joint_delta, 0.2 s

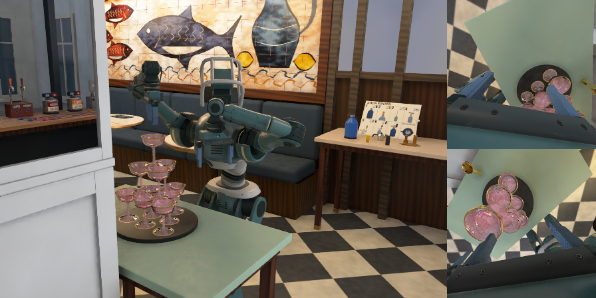R joints 135 16 -95 74 -50 108 -88, 409 -54 1257, 1 0 -100, -49 -87 0, 110. L joints 124 59 -95 108 -65 107 114, 387 271 1131, 0 0 -100, 88 -48 0, 110. Torso joints 371. Base. Camera 1434 1163 1512, -75 -61 -23, -63 77 2

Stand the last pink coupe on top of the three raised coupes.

R551598475621544490515500 B500500500
